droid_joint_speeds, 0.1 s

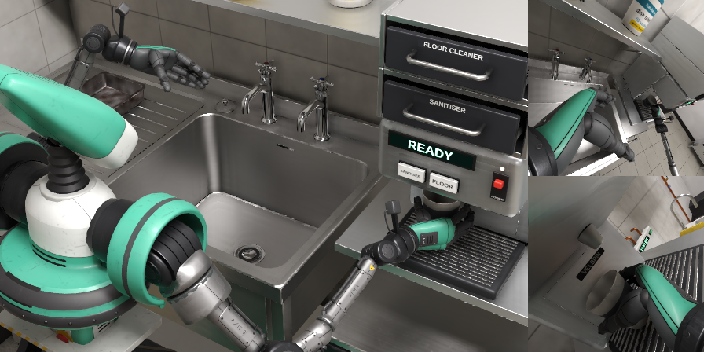R joints 7 40 9 95 -6 -23 131, 611 -495 67, 95 29 -9, 29 -96 0, 94, tips 15 -8 124, 21 101 125, 4 102 125, -12 102 122, -28 102 104. L joints 56 33 -12 113 83 -86 76, 455 69 296, -21 -89 -40, -97 13 21, 96, tips 15 12 123, 21 -106 124, 4 -106 125, -13 -107 122, -28 -104 102. Torso joints 300. Camera -730 -995 1181, 65 48 -59, 56 -83 -5

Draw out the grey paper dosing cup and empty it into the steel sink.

[0.08, -0.03, -0.06, -0.10, -0.05, 0.03, 0.01, 0.11, 0.001, 0.029, -0.006, 0.000, -0.013, -0.007, 0.000, -0.017, 0.000, 0.000, -0.017, 0.000, -0.001, -0.025, 0.014, -0.04, 0.00, 0.00, 0.00, -0.01, 0.02, -0.02, 0.00, 0.000, 0.000, 0.000, 0.000, 0.000, 0.000, 0.000, 0.000, 0.000, 0.000, 0.000, 0.000, 0.000, 0.000, 0.000, 0.010]
